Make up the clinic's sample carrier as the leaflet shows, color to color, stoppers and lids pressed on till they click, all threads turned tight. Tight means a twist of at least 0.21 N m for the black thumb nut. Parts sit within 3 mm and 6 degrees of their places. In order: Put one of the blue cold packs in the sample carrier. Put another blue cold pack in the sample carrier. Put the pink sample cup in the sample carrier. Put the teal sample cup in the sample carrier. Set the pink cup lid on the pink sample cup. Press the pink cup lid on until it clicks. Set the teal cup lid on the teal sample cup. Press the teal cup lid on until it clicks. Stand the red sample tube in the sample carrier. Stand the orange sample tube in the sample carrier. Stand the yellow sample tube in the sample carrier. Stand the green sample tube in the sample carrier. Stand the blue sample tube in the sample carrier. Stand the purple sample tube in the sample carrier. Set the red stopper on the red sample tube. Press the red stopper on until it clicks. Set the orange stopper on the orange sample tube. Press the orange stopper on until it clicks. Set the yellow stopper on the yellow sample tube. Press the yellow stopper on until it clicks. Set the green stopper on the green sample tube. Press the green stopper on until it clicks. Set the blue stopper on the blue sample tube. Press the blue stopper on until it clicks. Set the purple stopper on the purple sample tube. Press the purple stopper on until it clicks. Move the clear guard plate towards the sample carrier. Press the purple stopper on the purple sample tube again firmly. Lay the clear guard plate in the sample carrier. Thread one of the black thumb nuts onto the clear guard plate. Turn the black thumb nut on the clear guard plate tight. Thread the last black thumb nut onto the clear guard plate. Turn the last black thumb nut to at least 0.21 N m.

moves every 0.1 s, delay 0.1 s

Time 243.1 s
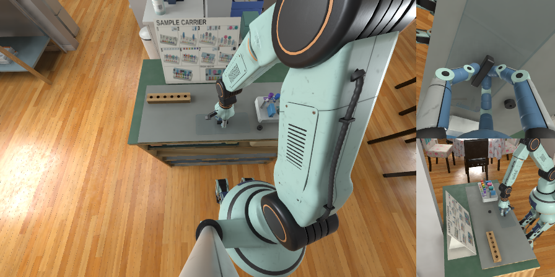C569 R518661335500600500497500600012t500479647i509507644m492507644e535524294

Rt500495500i510505502m489505502
Ri510505502m488505502
Rt500501500m492504502
Rt500502500
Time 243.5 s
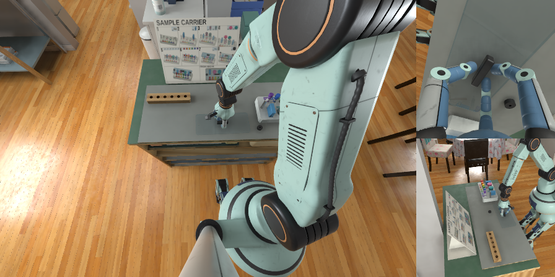C569 R518661335500600500497500600030t500474647i518511646m482511646e535524294

Ri501500501
hold
hold
R500496500
R500491500
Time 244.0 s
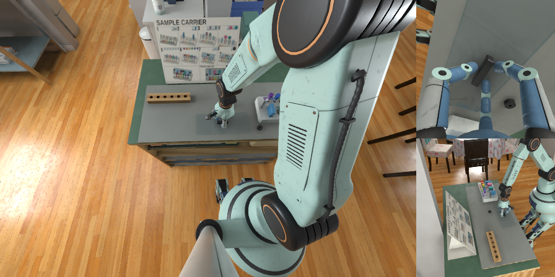C569 R518661335500600500497500600031t500476647i520512647m480512646e535523294

R500487500
R501483500t500501500i499499500
R506470503500498500500i499500500m500499501
R513460506500496500500
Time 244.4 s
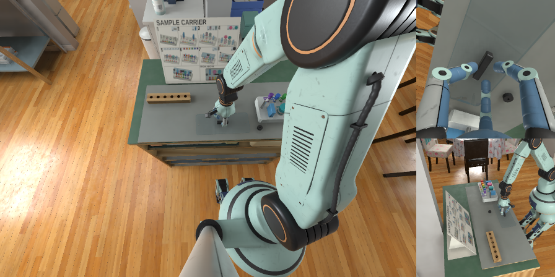C569 R519654335500600500496500600030t500477647i520511647m480512646e538519288

R523461511500495500500
R533467515500495500500
R539475518500495500500
R542482520499495499500
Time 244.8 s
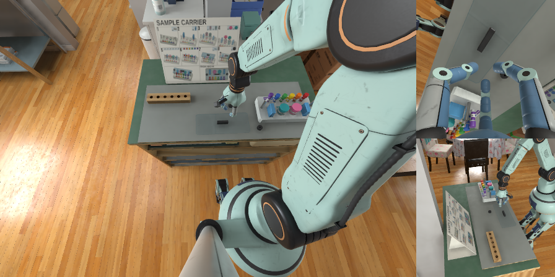C569 R530638341499600501489499599030t500477647i520512647m480511647e546513281

R543487521499495499500
R544490521500495499500
R544494520500495499500
R545496521500495499500
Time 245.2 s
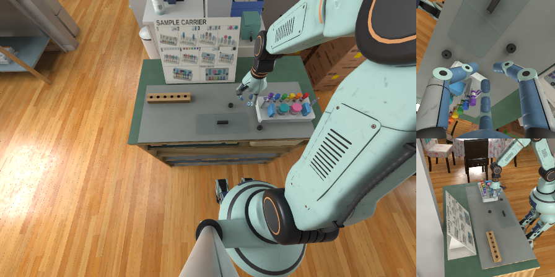C569 R550632350499600500481500598029t500477647i520512647m480511647e552515284

R546497522500495499500
R546498521500495499500
R542501519500495500500
R536504517501495500500
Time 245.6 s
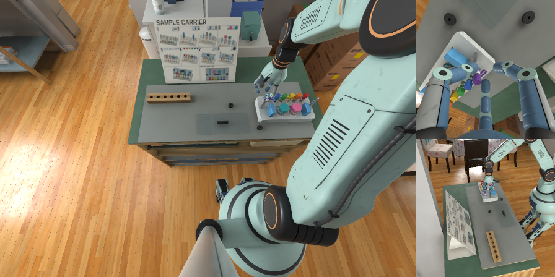C569 R570631359499600500473500596029t500477647i520512647m480511647e559519290

R525509512501497499500
R514511506500498499500
R506508503
hold
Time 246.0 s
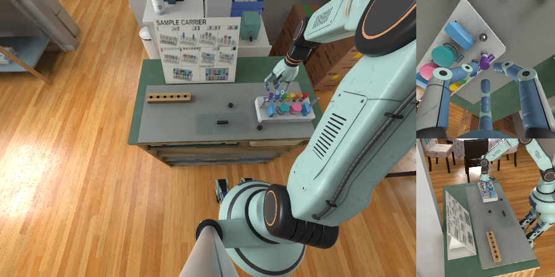C569 R579635363499600500468500595029t500477647i520512647m480511647e562523295

hold
hold
R499507499
R500514498
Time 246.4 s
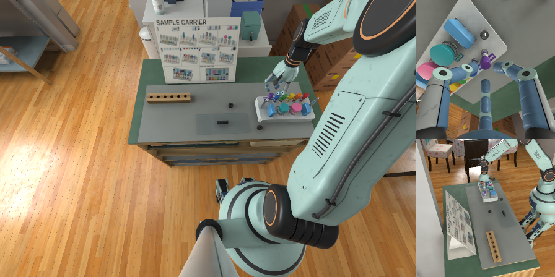C569 R579635364500600500469500595029t500477647i520512647m480511647e563523295

R500516499
R500515500
R500512500
R500508500
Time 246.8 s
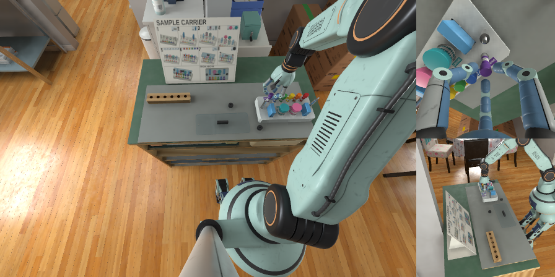C569 R579642363500600500469500595029t500477647i520512647m480511647e563526298

hold
hold
Rt500505500i496497500m505497500
hold
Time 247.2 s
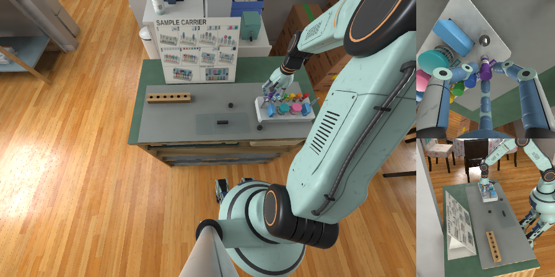C569 R579643363500600500469500595028t500478647i519511647m481511647e563526298

Rt500505500i496497500m506497500
Rt500505500i495497500m506497499
Rt500505500i498499500m503498499
Rt500503498i496498497m505497497
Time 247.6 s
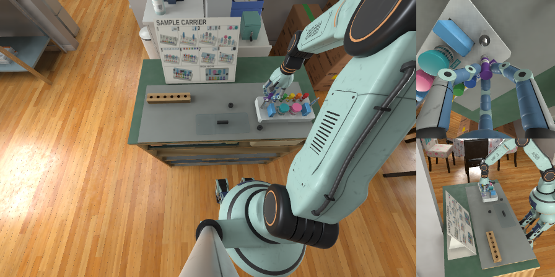C569 R579643363500600500469500595019t500483647i516509648m485509648e563526298

R500501500t500505497i491495495m509495495
Rt500507496i489493494m511494494
Ri490494495
hold
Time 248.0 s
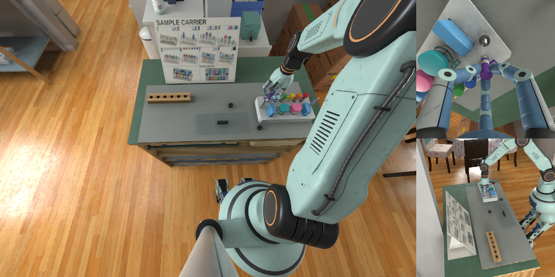C569 R579644363500600500469500595017t500483646i515508646m486508646e563526298

Ri490495495
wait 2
R499500498
R499500497
R498501497
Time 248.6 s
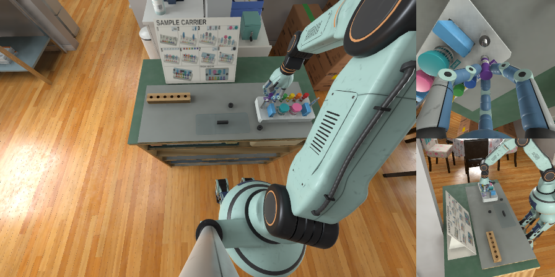C569 R579644363500600500469500595017t500483646i515508646m486508646e563526298

R498501497
hold
hold
hold
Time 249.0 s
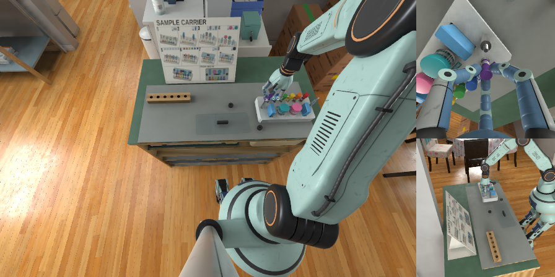C569 R579644362500600500469500595018t500483646i516509646m485508646e563525297

Rm509495496
Rt500506497i493496496m507496497
Rt500502499i497499499m502499499
Rt500499500i501501500m499501500
Rt500497500i503502500m497502500
Rt500495500i504502500m496502500
hold
Ri501501500
Rm499501500
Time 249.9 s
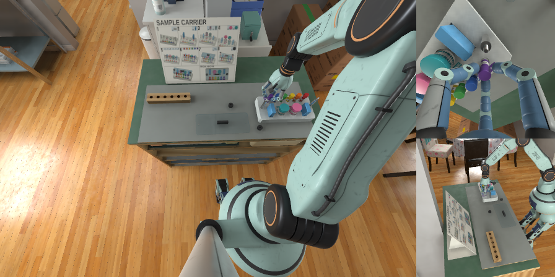C569 R579644362500600500469500595027t500478647i519511646m481510646e563525297

Rm499501500
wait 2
R500497500
R500493500
R500489500
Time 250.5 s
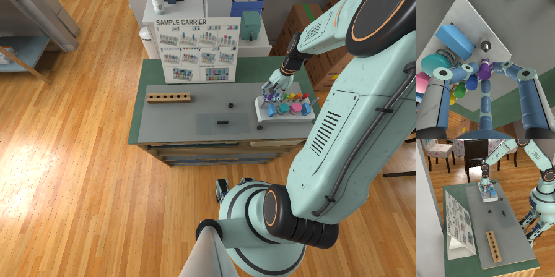C569 R579642362500600500469500595028t500478647i519511646m481511646e563525297

R499485499t500497500i503501500m498501500
R489475495500502500500
R477467490500504500500
R465473484500505500500i501501500m499501500
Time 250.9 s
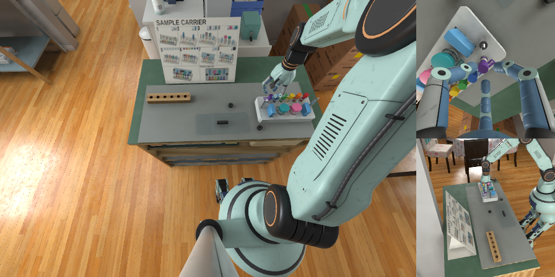C569 R574632359500600500471500596033t500475647i522512646m479512646e559519290

R457485481500505500500
R453494480500505500500
R452499480500505500500
R451503479500505501500
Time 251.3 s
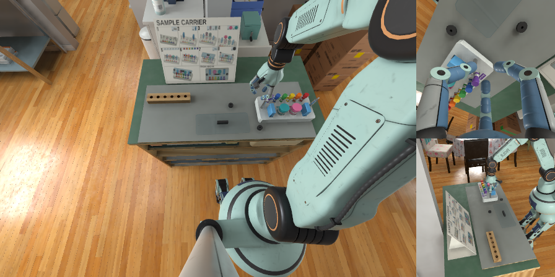C569 R554628351501600501479499598034t500475647i522512646m479512646e552513281

R452506478499505501500
R454510479499505501500
R454514480500505501500
R456521481500505501500
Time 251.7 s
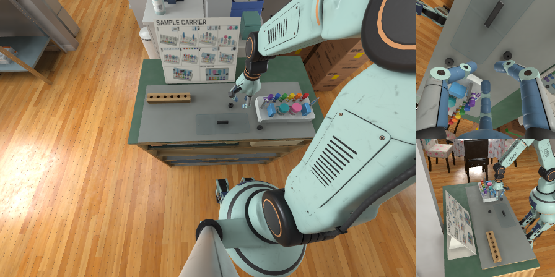C569 R533632341501600501487499599034t500475647i522512646m479513647e546512278

R461527483500505501500
R470533487500505501500
R480535491500504501500
R490530495500503501500
